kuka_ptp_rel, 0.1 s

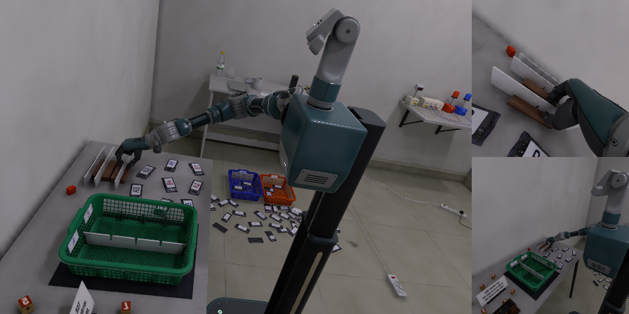R joints 43 58 -68 90 18 -34 63, 622 -289 39, 27 -1 -96, 96 1 27, 14, tips 15 32 124, 24 61 125, 6 61 125, -10 40 66, -22 39 59. Torso joints 765. Base. Camera 371 823 784, -13 -86 -49, -98 4 21

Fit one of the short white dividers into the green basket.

GRIP(9.1)
SET_thumb({thumb_x 0.0, thumb_y 2.1, thumb_z 0.0})
SET_index({index_x 0.0, index_y -2.6, index_z -0.1})
SET_middle({middle_x 0.0, middle_y -2.0, middle_z 0.0})
